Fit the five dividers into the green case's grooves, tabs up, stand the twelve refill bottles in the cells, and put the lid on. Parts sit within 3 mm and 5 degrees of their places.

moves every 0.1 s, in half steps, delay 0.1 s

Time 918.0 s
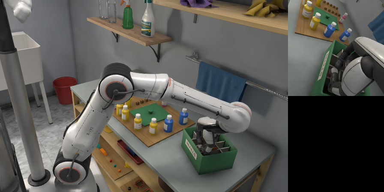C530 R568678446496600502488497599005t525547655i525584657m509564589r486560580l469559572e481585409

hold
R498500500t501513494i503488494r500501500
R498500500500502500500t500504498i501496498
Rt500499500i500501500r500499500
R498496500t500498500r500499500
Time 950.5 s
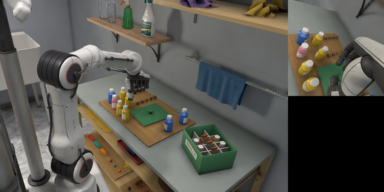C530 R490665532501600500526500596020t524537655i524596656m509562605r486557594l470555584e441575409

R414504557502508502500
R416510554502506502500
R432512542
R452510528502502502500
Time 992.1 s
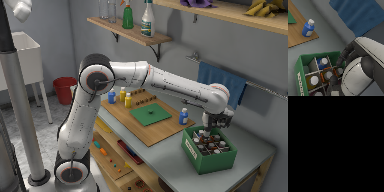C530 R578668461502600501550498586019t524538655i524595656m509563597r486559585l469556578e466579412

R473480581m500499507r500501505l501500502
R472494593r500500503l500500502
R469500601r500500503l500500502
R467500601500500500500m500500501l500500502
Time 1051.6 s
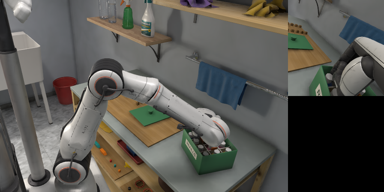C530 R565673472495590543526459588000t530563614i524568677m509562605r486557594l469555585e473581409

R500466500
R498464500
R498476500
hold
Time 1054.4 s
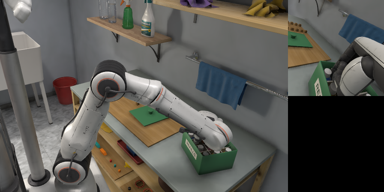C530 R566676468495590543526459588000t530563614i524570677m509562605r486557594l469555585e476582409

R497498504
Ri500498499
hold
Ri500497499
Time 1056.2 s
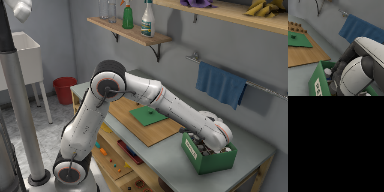C530 R566676468496590543526459588000t530562614i525567676m509562605r486557594l469555585e476582408

R496498503
hold
hold
R498498498
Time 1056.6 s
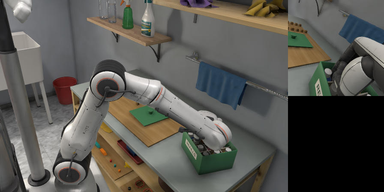C530 R566676469495590543526459588000t530563614i524569677m509562605r486557594l469555585e475582409

R499498496i500499500
R499498496
hold
R498498500
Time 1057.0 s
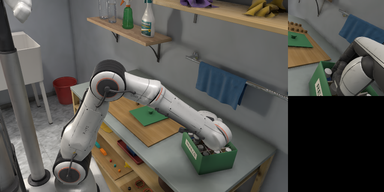C530 R566676468495590543526459588000t530563614i524570677m509562605r486557594l469555585e475582409

R498498502i500498499
R497498504i500497499
R497498504i501497499
Ri501496499
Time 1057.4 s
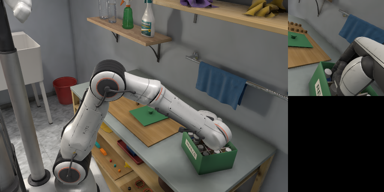C530 R566676469495590543526459588000t530563614i524568677m509562605r486557594l469555585e475582409

Ri500497499
hold
Ri500499500
hold
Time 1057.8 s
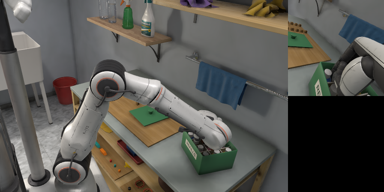C530 R566676469495590543526459588000t530563614i525567677m509562605r486557594l469555585e475582409

R500498500
R504496501
R506492501
R504486501i500502501
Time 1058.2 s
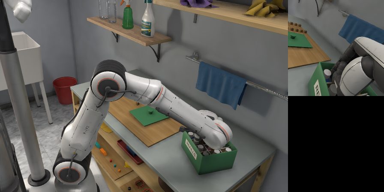C530 R567676469495590543526459588000t530563614i525566676m509562605r486557594l469555585e476582409

R502470500
R500456502498498500500
R497456508492492497500
R492462515486484496500
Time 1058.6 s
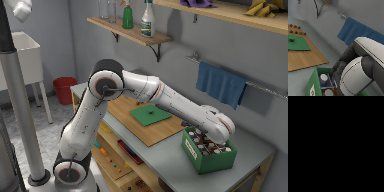C530 R567669470495591542525460588000t530563614i525568677m509562605r486557594l469555585e474581409

R489470519484480496500
R489476519483478494500
R489480519483478492500
R489478519483478492500
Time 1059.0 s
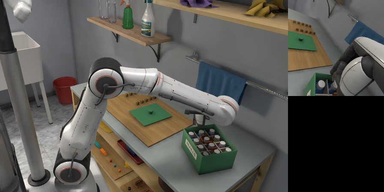C530 R565663474494596528507473596000t530563614i525568677m509562605r486557594l469555585e473581412

R489478519485478492500
R487480519485478492500
R490484515487480492500
R492486511491486495500
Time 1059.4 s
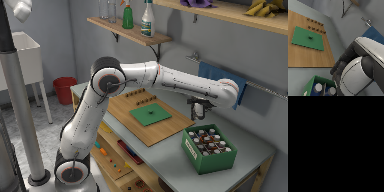C530 R563660477497599517492483598000t530563614i525568677m509562605r486557594l469555585e474582414

R495490505496492497500
hold
hold
R498498500500500500500
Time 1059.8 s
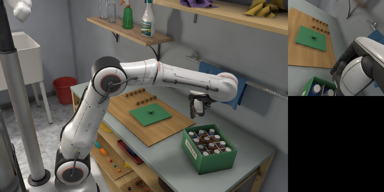C530 R563658478498599514486486598000t530563614i525568677m509562605r486557594l469555585e474582415

Ri500501500
Rt500501511i499512503m500500505
Rt497489542i500539507m499502529
Rt494455561i502556505m498531559
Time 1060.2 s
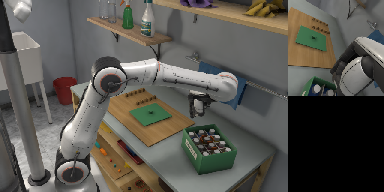C530 R563658478498599513486486598000t529563629i524582681m509561615r486557594l469555585e474582415

Rt493429548i508562497m499576563l501500500
Rt495437521i508538496m501574541
R498498498t498463501i507525495m502553513
Rt499485497m502523500
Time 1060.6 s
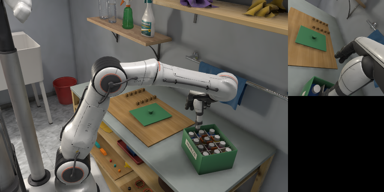C530 R563658478498599514486486598129t522490677i532642679m508638679r486557594l469555585e474582415

Rm501511499
hold
R496500503t500502501i500498500m500497500
R481502524498498500500t500508501i500493500m500490500
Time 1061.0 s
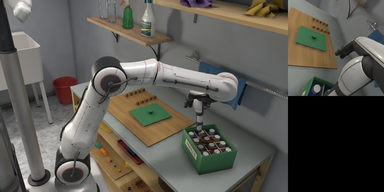C530 R562658478498599514486486598136t522485675i533645678m509648678r486557594l469555585e474582415

R462504545496494499500t500512501i500490500m500488500
R445506567494490497500t500513501m500488500
R437508579494488497500i500492499m500488500
R435510582496490499500i500490499m500488500
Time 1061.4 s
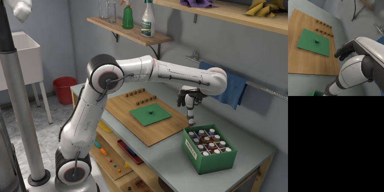C530 R554660489498599510481490598116t522497677i533635678m509635678r486557594l469555585e471581418

R435508582496490499500i500489500m500488500
R435508582496488497500t499501498i500488500m500488500
R435508582496488497500t499508499i500487500m500488500
R435510582496490497500t500510500i500488500m500488500
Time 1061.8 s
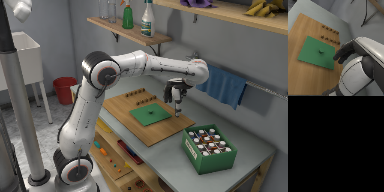C530 R538663509499600504472496596093t521503677i533618678m509617678r486557594l469555585e467581424

R433512584496490497500t500511500i500488500m500488500
R435520578496490497500t500511500i500488500m500489500
R440532575498492500500t500511500i500495500m500495500
R449554564500494500500t500511500i500496500m500497500
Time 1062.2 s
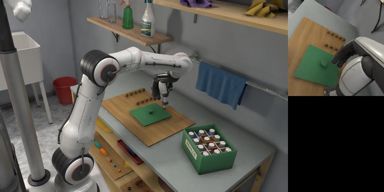C530 R525668527500600499465501594065t521517677i533604678m509604678r486557594l469555585e466582431

R459570553t500511500
R469562536t500500499i500499500
R479544521t501506499i500495499m500495499r500500498l501501498
R491522509t500502500i500499500m500499500r501500500l501500499
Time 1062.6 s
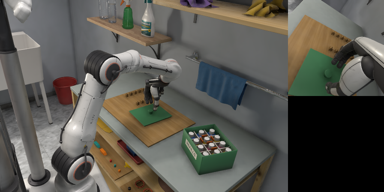C530 R518681536500600499463501593056t521524676i533602678m509602678r486557593l469555585e467584436

Rt500505500r500500501l501500500
Rt500501500i500501500m500501500r500500501
Rt501512498i500495499m500495498r499501498l500501498
R500496498500498500500t500502500i500501500m500501500r499500500l500501500
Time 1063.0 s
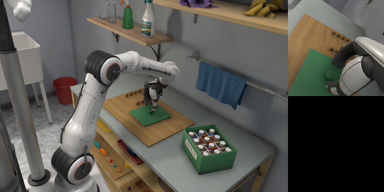C530 R517682536500600500463500593051t522529676i533601678m509601678r486557594l470555585e467584436

Rt500504500i500499500m500499500r500500499
R498508498t499500501i500498501m500498501r500500501l501499501
R499528496t499502501
R501540496t499503500i500496500m500496500r500500501
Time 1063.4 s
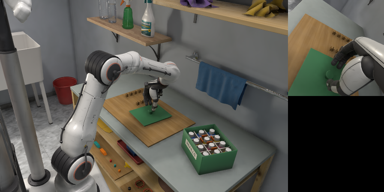C530 R517683536500600500463500593043t522534676i533598678m509598677r486557593l470556584e468584437

R501538496t500504500i500495500m500496500
R500524498t500505500i500495500m500496500
R498508498i500495500m500496500
Rt500504500i500495500m500496500
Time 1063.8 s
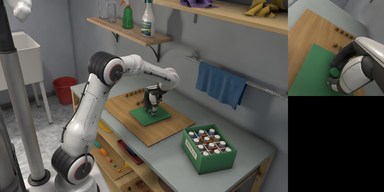C530 R517690536500600499463500593032t521539677i533592678m509593678r486557594l470555585e470586439

Rt500504500i500495500m500496500
Rt500504500i500495500m500496500
Rt500504500i500495500m500496500
Rt500501500i500499500m500496500
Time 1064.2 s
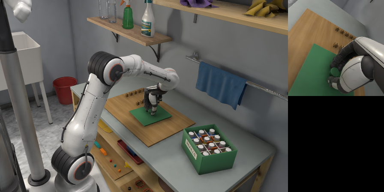C530 R517690536500600500463500593024t521543677i533587678m509588678r486557594l470555585e470586439

R501496496i500498500m500501500
Rt501512497i499494498m500496498r500500498l500501498
Rt502523493i498488496m499491496r500500496l501500496
Rt502527491i498486495m499488495r500500496
Rr500500496l501501496
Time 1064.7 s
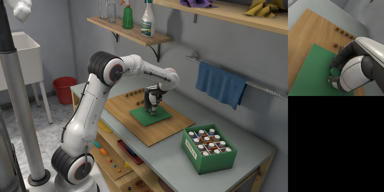C530 R518690536500600500463500593019t521545676i533585678m508586677r486557591l470556582e470586439

Rt503526491i498485495m500488495r500500496l501501496
Rt503527491r500501496
R499496496500502500500i497485495r500501496l500501497
R499492496m499488495r500501496l500501497
